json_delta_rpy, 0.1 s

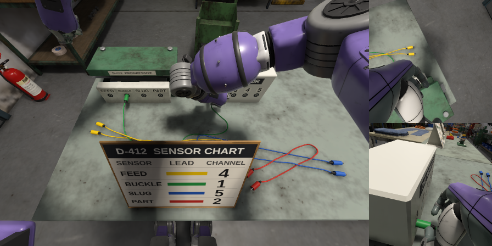R 519 -108 58, 42 -4 -91, -10 -99 0, 14, tips 17 26 106, 18 67 108, 6 43 74, -10 41 65. L 580 312 303, 77 31 -56, 62 -15 77, 42, tips 13 -8 118, 15 -86 119, 6 -43 75, -10 -40 66. Base. Head 0 59. Camera 150 0 489, 51 0 -86, 0 -100 0

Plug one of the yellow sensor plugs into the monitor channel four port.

{"right": {"position": {"x": -12.2, "y": -6.1, "z": 14.6}, "rotation": {"roll": 1.9, "pitch": 0.0, "yaw": -2.3}, "grip": 0.16}, "left": {"position": {"x": -13.5, "y": -1.9, "z": -16.3}, "rotation": {"roll": 1.1, "pitch": 3.7, "yaw": -0.5}}}
